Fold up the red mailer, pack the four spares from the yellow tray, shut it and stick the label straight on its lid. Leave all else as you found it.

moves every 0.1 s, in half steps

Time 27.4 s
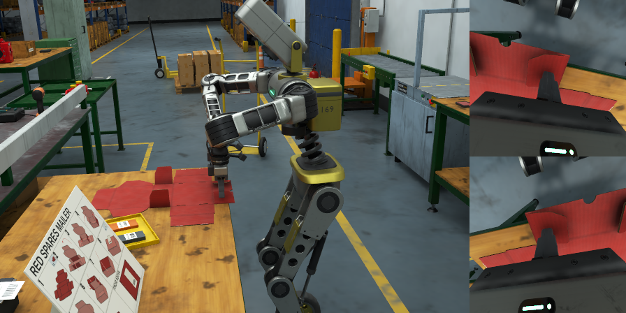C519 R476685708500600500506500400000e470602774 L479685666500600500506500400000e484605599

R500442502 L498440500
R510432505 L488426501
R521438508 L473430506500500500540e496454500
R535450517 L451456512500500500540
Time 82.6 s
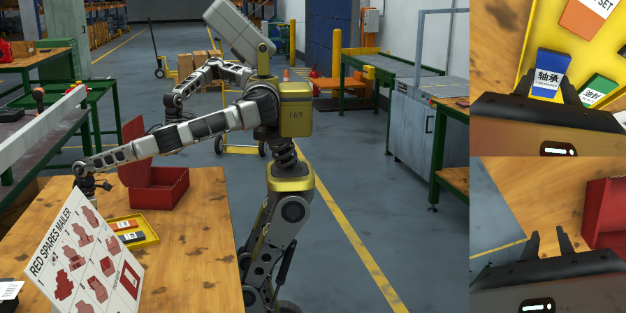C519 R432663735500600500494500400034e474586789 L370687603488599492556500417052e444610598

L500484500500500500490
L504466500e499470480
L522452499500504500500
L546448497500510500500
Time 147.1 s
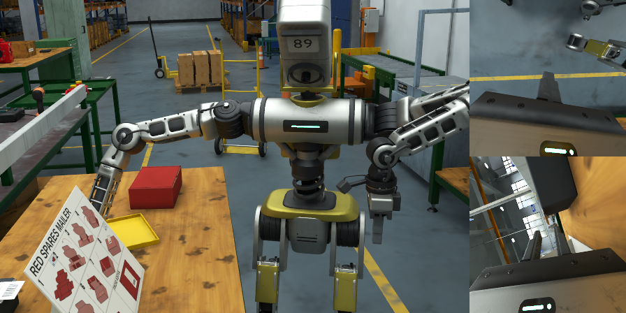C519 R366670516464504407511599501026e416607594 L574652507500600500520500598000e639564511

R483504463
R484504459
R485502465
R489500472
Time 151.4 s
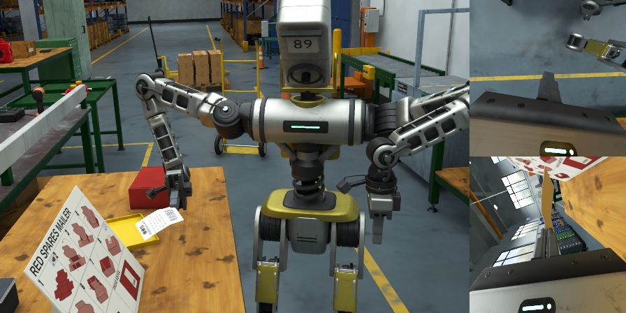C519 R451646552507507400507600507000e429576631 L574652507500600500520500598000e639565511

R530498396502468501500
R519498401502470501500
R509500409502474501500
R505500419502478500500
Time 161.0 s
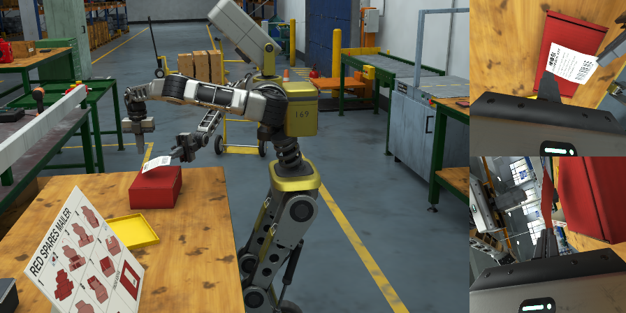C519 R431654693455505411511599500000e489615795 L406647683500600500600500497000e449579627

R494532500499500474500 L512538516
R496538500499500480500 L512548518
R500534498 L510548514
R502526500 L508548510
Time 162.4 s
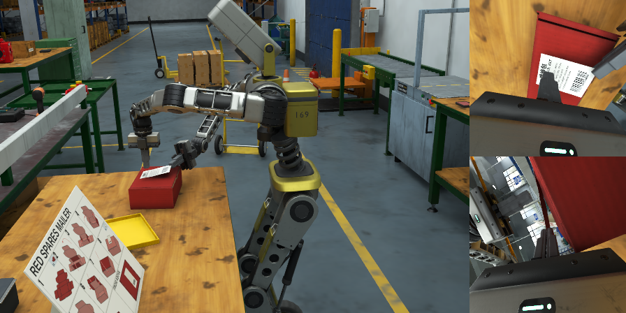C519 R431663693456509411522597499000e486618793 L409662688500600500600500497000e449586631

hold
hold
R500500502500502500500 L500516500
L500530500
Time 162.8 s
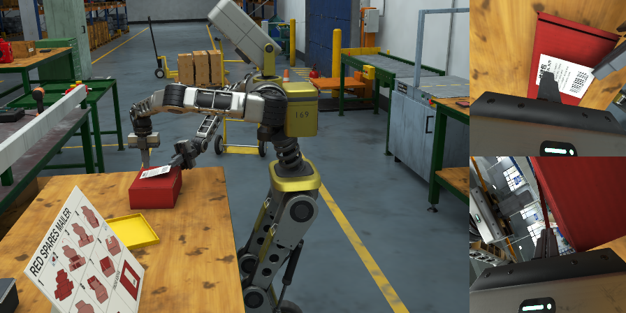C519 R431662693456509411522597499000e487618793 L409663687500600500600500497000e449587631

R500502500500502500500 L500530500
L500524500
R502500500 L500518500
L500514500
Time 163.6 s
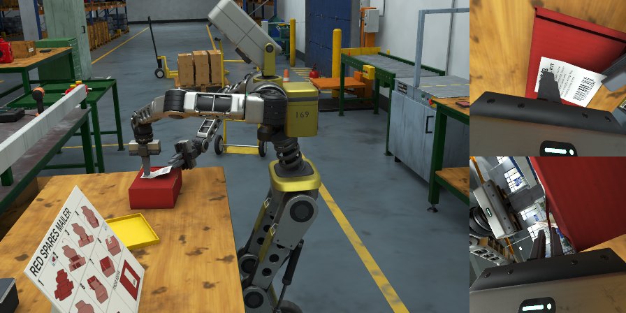C519 R431662693455509411522597499010e487618793 L409669688500600500600500497000e448591632

hold
R502498502
R518496506
R532492515
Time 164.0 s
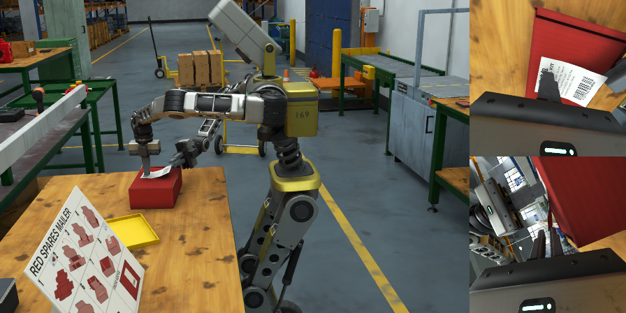C519 R433662693455509411522597499010e488618794 L409669688500600500600500497000e448591632

R531488535
R523484555500502500500
R510482572502512504500
R500482584504522508500
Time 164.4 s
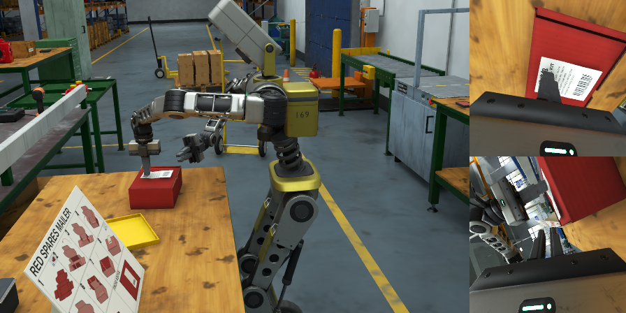C519 R438658704451509413521598499010e498611800 L409669688500600500600500497000e448591632

R496482588506528510500
R494482588506530510500
R494482588504530510500
R494482588504528510530
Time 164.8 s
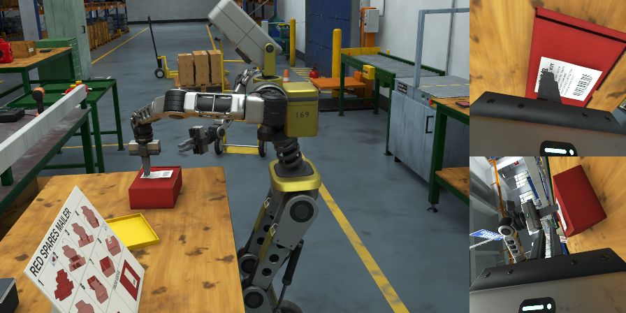C519 R437654723433508426513599499010e511602804 L409669688500600500600500497000e448591632

R498488578504516506500
R500494564 L502510498
R499496554 L504498498
R499498542 L510484498498500500540
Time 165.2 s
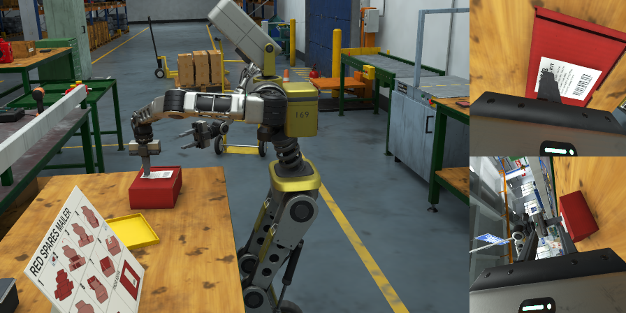C519 R437652738428508431511599500040e517596805 L409669687500600500600500497000e448591632

R501498524 L532478499500500500540
L552484499500500502535e501462476
L560500498500500504500e503462478
L558512498
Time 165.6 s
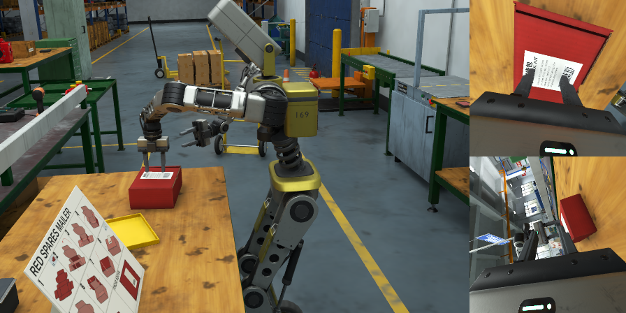C519 R437652741428508431511599500040e518594805 L418667687498600500600502497050e448584627

L536520499
L512520498500500500500
L502520500
L500516500
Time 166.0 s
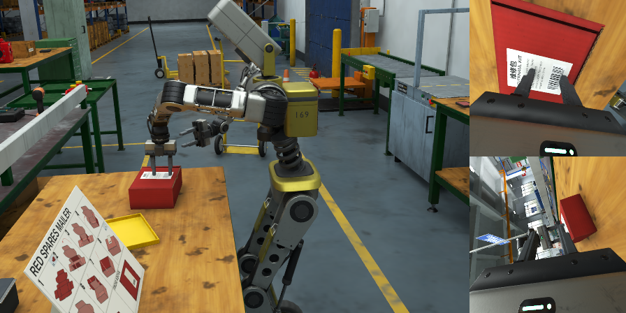C519 R437652741428508431511599500040e518594805 L423670687497600500600503497050e448584626

hold
L500516500
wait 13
L500512500
L500496500
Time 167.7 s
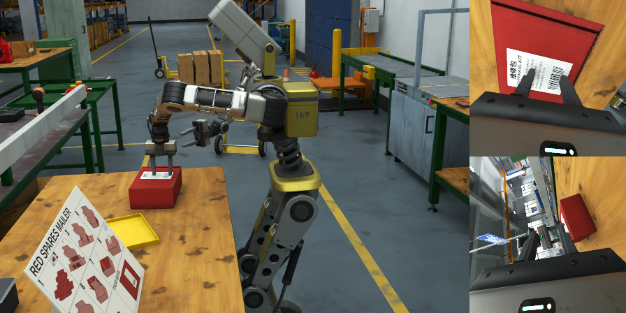C519 R437652741428508431511599500040e518594805 L423670687497600500600503497050e448584627

L500474498500500500510
L500440484
L503422464e509444456
L506428438e514444436
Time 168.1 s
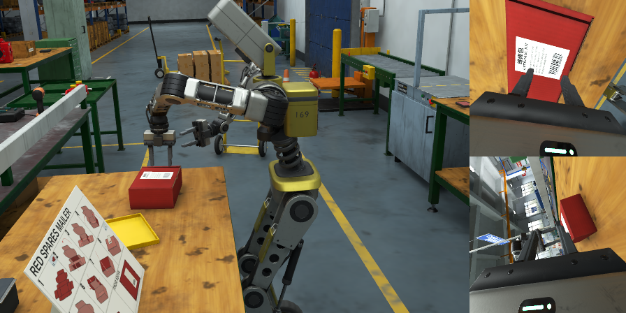C519 R437652741428508431510599500040e518594805 L423657681497600500600503497060e449576621

L506444418e518452418
L507458404e522464409
L507468398e526474407
L509476400e530482411
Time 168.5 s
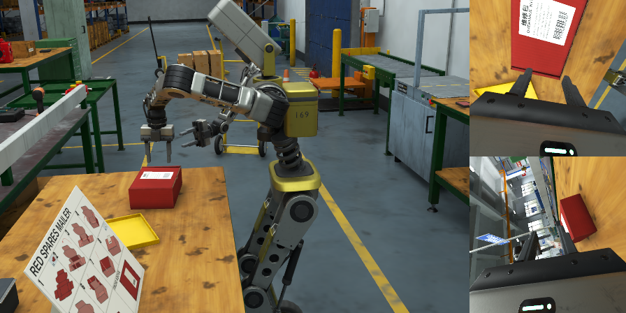C519 R437652741428508431511599500040e518594805 L425648661497600500600503497060e454568602

L508482406e532488417
L506488414e532494427
L504492422e532498437
L504494436e527500453
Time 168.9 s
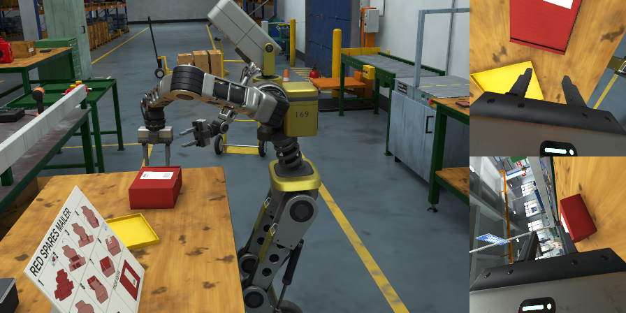C519 R437652741428508431511599500040e518594805 L426646643497600500600503497060e461566585

L505496452e523500465
L503498474
hold
hold
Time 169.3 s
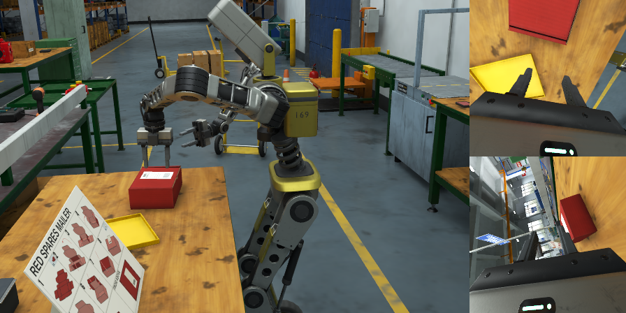C519 R437652741428508431511599500040e518594805 L427645638497600500600503497060e465566580

hold
hold
hold
hold
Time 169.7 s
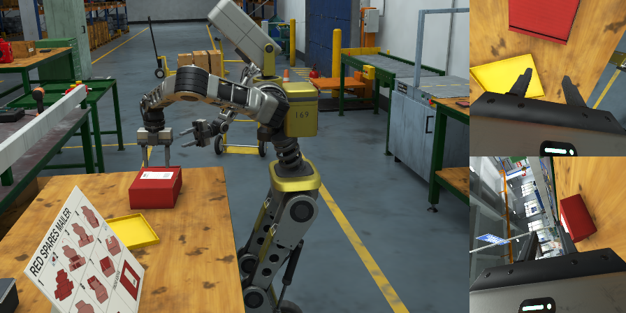C519 R437652741428508431511599500040e518594805 L427645638497600500600503497060e465566580

hold
hold
hold
hold
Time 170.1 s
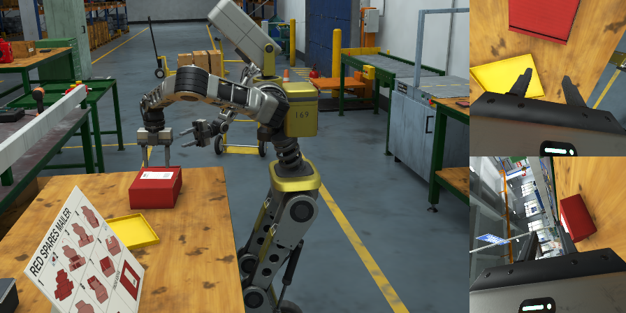C519 R437652741428508431511599500040e518594805 L427645638497600500600503497060e465566581

done
